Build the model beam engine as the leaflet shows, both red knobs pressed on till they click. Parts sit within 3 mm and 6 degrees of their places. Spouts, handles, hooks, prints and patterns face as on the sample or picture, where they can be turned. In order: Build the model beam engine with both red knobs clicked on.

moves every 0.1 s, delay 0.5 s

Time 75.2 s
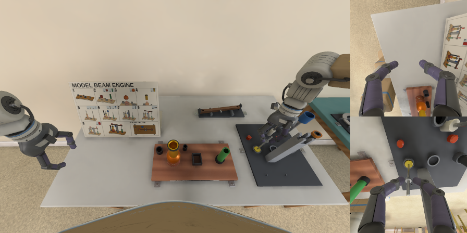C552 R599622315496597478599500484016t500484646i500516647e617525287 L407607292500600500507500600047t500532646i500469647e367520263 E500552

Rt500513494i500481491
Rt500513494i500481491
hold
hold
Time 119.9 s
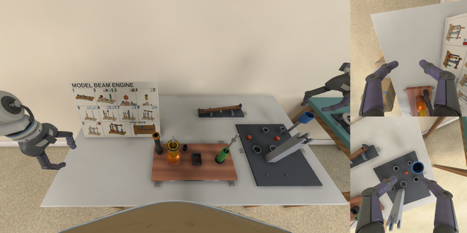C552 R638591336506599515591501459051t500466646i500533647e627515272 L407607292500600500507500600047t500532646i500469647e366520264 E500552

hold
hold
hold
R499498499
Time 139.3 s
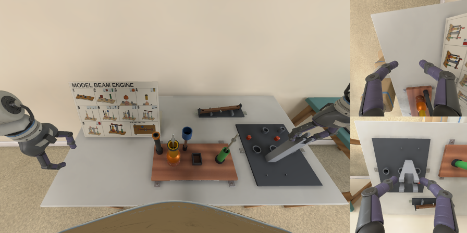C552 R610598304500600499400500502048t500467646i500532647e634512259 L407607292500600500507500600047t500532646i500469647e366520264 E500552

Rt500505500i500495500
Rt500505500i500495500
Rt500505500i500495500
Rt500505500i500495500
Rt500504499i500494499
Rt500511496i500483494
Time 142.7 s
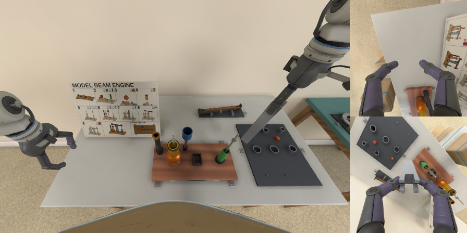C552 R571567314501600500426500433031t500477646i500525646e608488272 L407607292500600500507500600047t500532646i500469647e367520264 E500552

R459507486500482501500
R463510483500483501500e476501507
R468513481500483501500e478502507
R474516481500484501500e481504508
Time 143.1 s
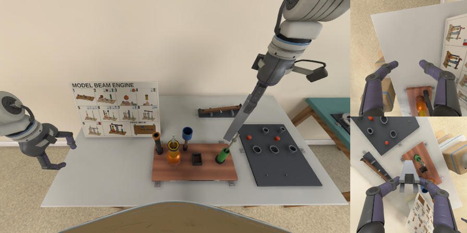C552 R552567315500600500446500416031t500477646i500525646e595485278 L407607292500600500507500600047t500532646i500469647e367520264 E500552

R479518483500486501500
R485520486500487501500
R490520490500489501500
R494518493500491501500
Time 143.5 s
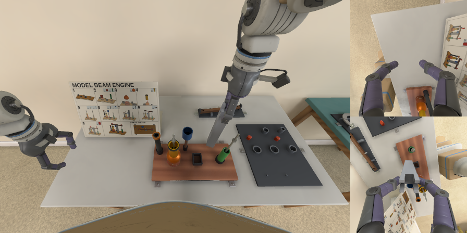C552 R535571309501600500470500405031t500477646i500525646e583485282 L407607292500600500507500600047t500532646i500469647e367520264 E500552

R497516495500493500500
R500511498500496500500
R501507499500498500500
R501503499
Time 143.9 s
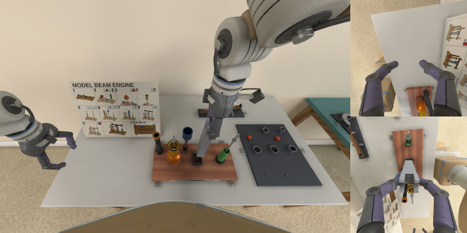C552 R526580303500600500491500400031t500477646i500525646e576487286 L407607292500600500507500600047t500532646i500469647e367520264 E500552

hold
hold
hold
hold
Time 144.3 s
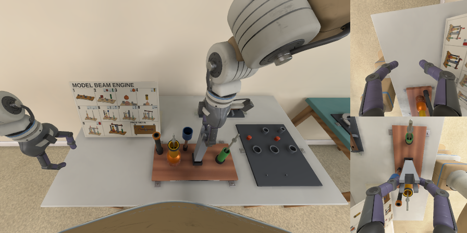C552 R524587302500600500500500400031t500477646i500525646e573491289 L407607292500600500507500600047t500532646i500469647e367520264 E500552

hold
R502499499
hold
hold
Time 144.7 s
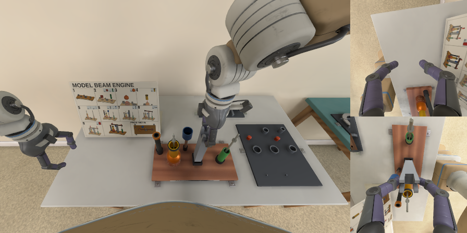C552 R524588302500600500501500400031t500477646i500525646e573492290 L407607292500600500507500600047t500532646i500469647e367520264 E500552

R502498498
hold
hold
hold
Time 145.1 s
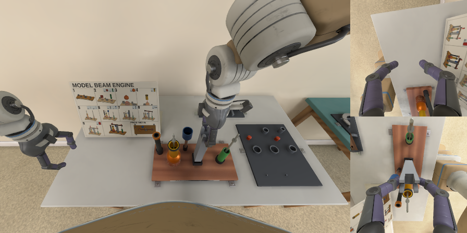C552 R525588302500600500500500400031t500477646i500525646e573492290 L407607292500600500507500600047t500532646i500469647e367520264 E500552

hold
hold
R501500499
R500502500
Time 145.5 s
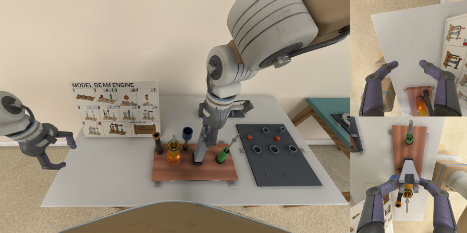C552 R525588302500600500500500400031t500477646i500525646e573492290 L407607292500600500507500600047t500532646i500469647e367520264 E500552

R500504500
R501504499
R502504499
R502504499
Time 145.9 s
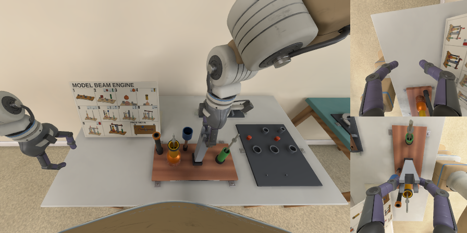C552 R525588302500600500500500400031t500477646i500525646e573492290 L407607292500600500507500600047t500532646i500469647e367520264 E500552

R501503499
R501503499
R501504498
R501504498
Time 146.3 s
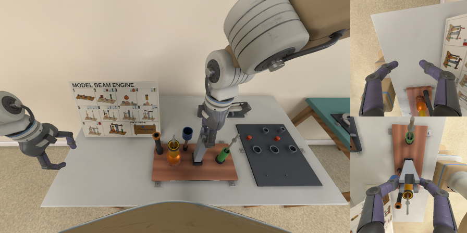C552 R525590302500600500500500400031t500477646i500525646e573493291 L407607292500600500507500600047t500532646i500469647e367520264 E500552

R501504499
R501504499
R501504499
R501504498
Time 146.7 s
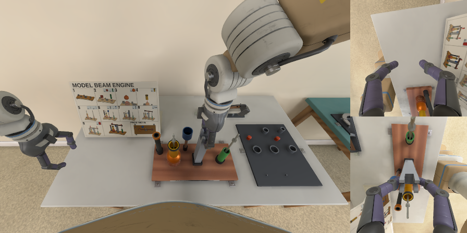C552 R525592302500600500500500400031t500477646i500525646e572494292 L407607292500600500507500600047t500532646i500469647e367520264 E500552

R501503499
R501502499
hold
hold
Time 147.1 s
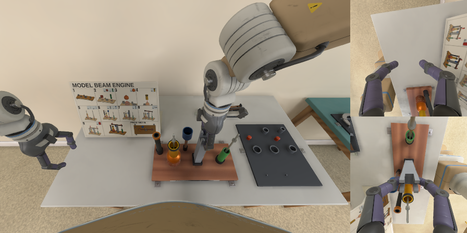C552 R525594302500600500500500400031t500477646i500525646e572496293 L407607292500600500507500600047t500532646i500469647e367520264 E500552

hold
R501499499t500510497i500484495
Rt500500499i500499500
Rt500498500i500502500
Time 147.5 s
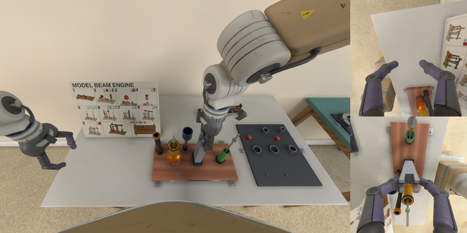C552 R525596302500600500500500400031t500477646i500525646e571497293 L407607292500600500507500600047t500532646i500469647e367520264 E500552

Rt500496500i500504500
Rt500494500i500505500
Rt500494500i500505500
Ri500503500
Ri500501500
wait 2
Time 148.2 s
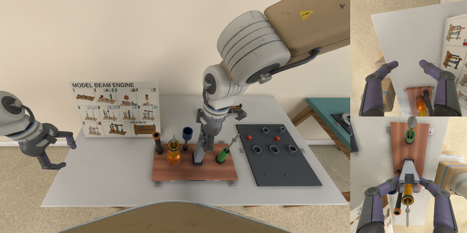C552 R525596302500600500500500400038t500473646i500528646e571497294 L407607292500600500507500600047t500532646i500469647e367520264 E500552

R501496498
R501492498
R501487499
R501483499
R501477499e503485489
R501472499
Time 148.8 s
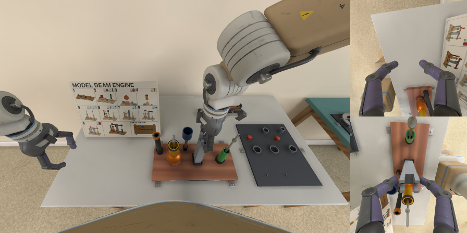C552 R525596302500600500500500400047t500468646i500531646e571497294 L407607292500600500507500600047t500532646i500469647e367520264 E500552

R501470499
R501474499
R501479499
R501485499
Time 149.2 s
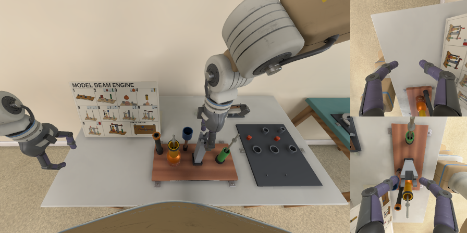C552 R525590302500600500501500400047t500468646i500531646e572494292 L407607292500600500507500600047t500532646i500469647e367520264 E500552

R501490499
hold
hold
hold
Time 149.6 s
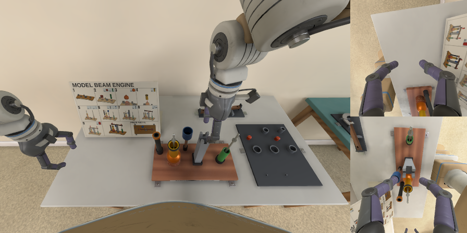C552 R525579302500600500500500400047t500468646i500531646e574487286 L407607292500600500507500600047t500532646i500469647e367520264 E500552

hold
B500500501
B499500509
B497499522
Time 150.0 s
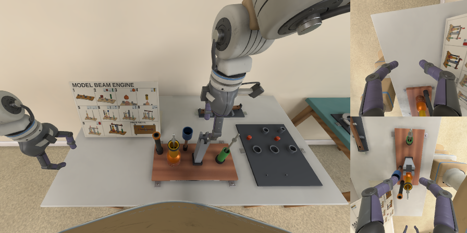C552 R524575302500600500501500400047t500468646i500531646e575485284 L407607292500600500507500600047t500532646i500469647e367520264 E500552

B496498537
B494497551
B493497562
B492497567
B492496569
B492496567
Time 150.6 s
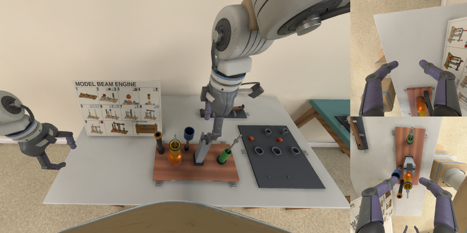C552 R524576302500600500500500400047t500468646i500531646e575485284 L407607292500600500507500600047t500532646i500469647e367520263 E500552

B493497564
B494498554
B495498540
B497499525
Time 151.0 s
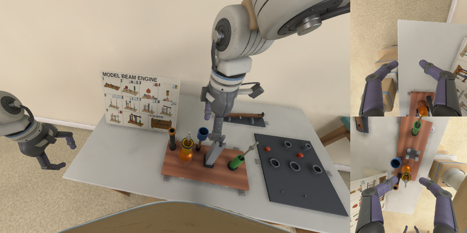C552 R524576302500600500501500400047t500468646i500531646e575485284 L407607292500600500507500600047t500532646i500469647e367520263 E500552

hold
hold
hold
hold
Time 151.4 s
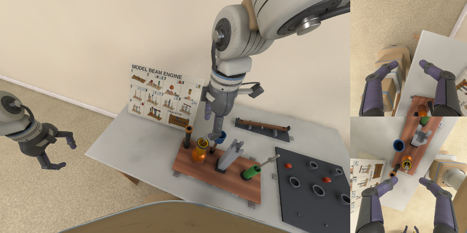C552 R525576302500600500500500400047t500468646i500531646e575486285 L407607293500600500507500600047t500532646i500469647e367520264 E500552

R502499498i500499500
R507502501500501500500t500507500i500493500
R515505505t500505500i500492499
R525509509500502500500t500503500i500496500
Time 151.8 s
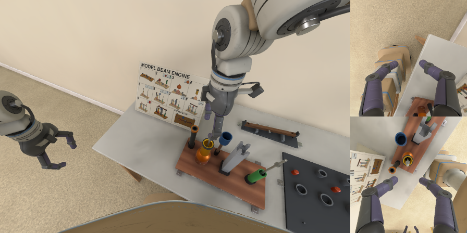C552 R525576302500600500500500400047t500468646i500531646e575486284 L407607293500600500507500600047t500532646i500469647e367520264 E500552

R534513513500504500500t500504500i500496500
R541517517500505500500i500497501
R545519519501505500500t500504500
R548521519501505500500t500505499i500492498
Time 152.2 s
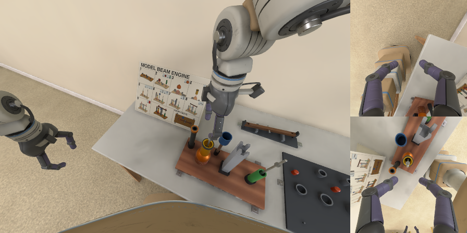C552 R526576303500600500500500400044t500469646i500530646e576486285 L407607292500600500507500600047t500532646i500469647e367520264 E500552

R549522519501505500500t500512496i500481493
R547522519501505500500t500500501i500501500e530522502
R547522519501506500500i500506502e529529504
R547522519500506499500e526528502
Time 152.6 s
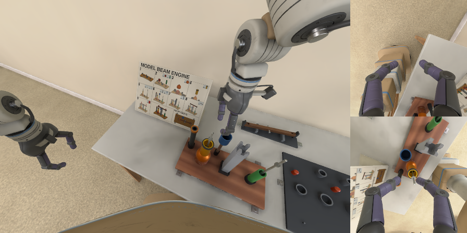C552 R539582308500600499495499400031t500476646i500524646e586490286 L407607292500600500507500600047t500532646i500469647e367520264 E500552

R548524519500505499500e522528501
R547525519501505499500e519527501
R546524520501505500500e516527501
R545524520501505500500e512527502
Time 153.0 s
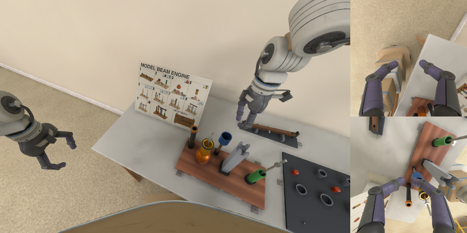C552 R559592318499600500487500401011t500484644i500512643e600498287 L407607292500600500507500600047t500532646i500469647e367520263 E500552

R545525520501505499500e507524503
R544525520501504499500e503525505
R543526520e499529508
R537526517e496528509
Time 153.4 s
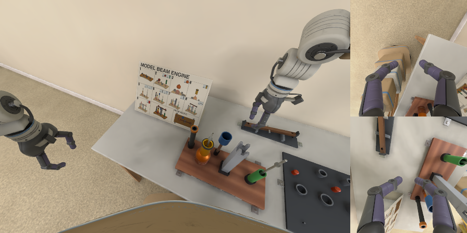C552 R579603326500600499479499402026t500478646i500521646e610510287 L407607292500600500507500600047t500532646i500469647e367520263 E500552

R531526515e490527511
R523525512e488527511
R514521508e489522509
R507517504e492517506 Le501496505
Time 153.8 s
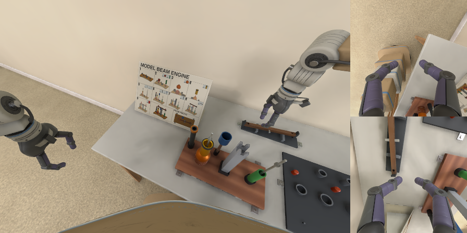C552 R599614335500600499472499404027t500478646i500521646e614521288 L407607292500600500507500600047t500532646i500469647e367520263 E500552

R501511501
R499506499501500500500
hold
hold
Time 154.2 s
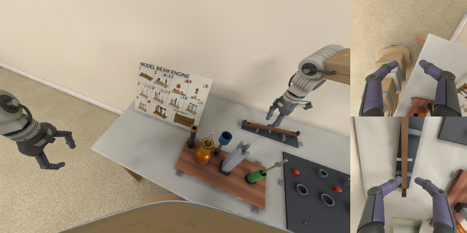C552 R613625341500600499472499404027t500478646i500521646e611532292 L407606292500600500507500600047t500532646i500469647e366520263 E500552

hold
hold
hold
R499498499
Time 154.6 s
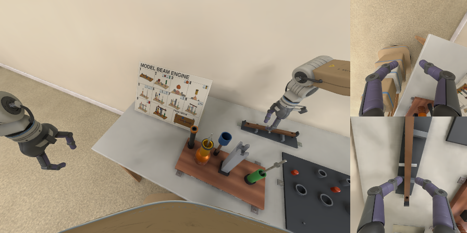C552 R615632343500600499472499404027t500478646i500521646e609538293 L407607292500600500507500600047t500532646i500469647e366520263 E500552

R498498498
hold
hold
R500498499
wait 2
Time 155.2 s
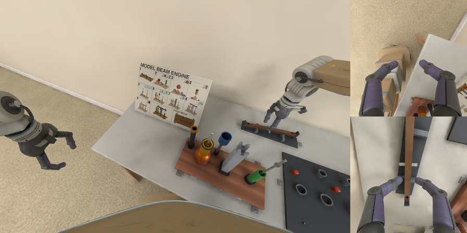C552 R615632343500600500472500404027t500478646i500521646e609538293 L407607292500600500507500600047t500532646i500469647e366520263 E500552

hold
hold
hold
R501502499
R502505500
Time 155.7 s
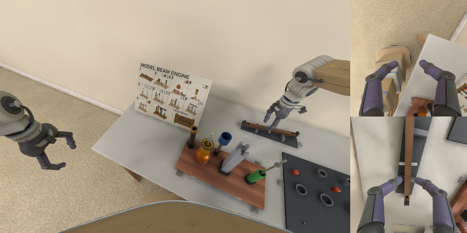C552 R615632343500600500472500404027t500478646i500521646e609538293 L407607292500600500507500600047t500532646i500469647e366520263 E500552

R501510500
R500513499
R500513498
R500510498
R500505498
R500503498
hold
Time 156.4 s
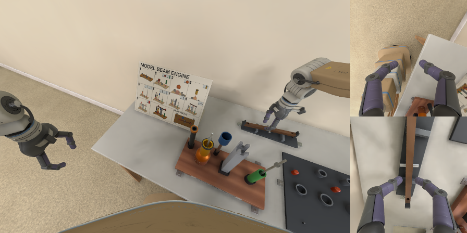C552 R615635344500600500472500404027t500478646i500521646e608540294 L407607292500600500507500600047t500532646i500469647e366520263 E500552

hold
hold
Rt500506500i500495500
hold
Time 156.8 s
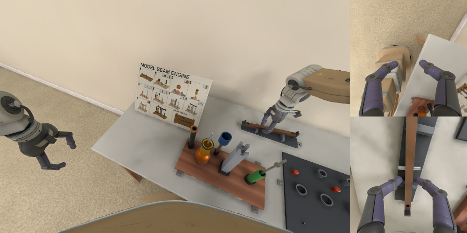C552 R615640343500600500472500404027t500478646i500521646e606544295 L407607292500600500507500600047t500532646i500469647e366520263 E500552

Rt500506500
Rt500506500i500495500
Rt500506500i500495500
Rt500502499i500499500
Rt500511494i500483492
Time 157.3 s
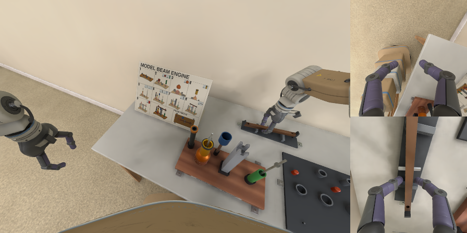C552 R616640344500600500472500404022t500481646i500519646e606544295 L407607292500600500507500600047t500532646i500469647e366520263 E500552

Rt500522488i500467482
Rt500529482i500459472
Rt500528483i500460473
Ri500460474
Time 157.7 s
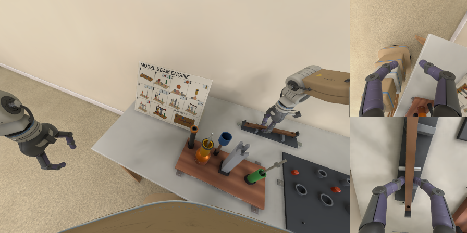C552 R616640344500600500472500404013t500486647i500516647e606544295 L407607292500600500507500600047t500532646i500469647e367520263 E500552

hold
Rt500527484
hold
hold
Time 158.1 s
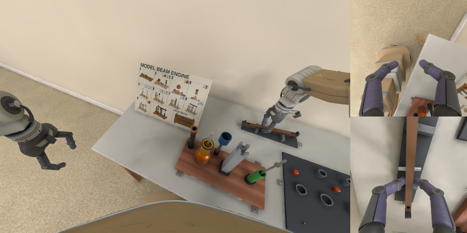C552 R616640344500600500472500404010t500488645i500514646e606544295 L407607292500600500507500600047t500532646i500469647e366520263 E500552

R500493498
R499488498
R498482497
R496477495500501500500
R491471492500502499500
R484468487500502499500
R476466482500503500500
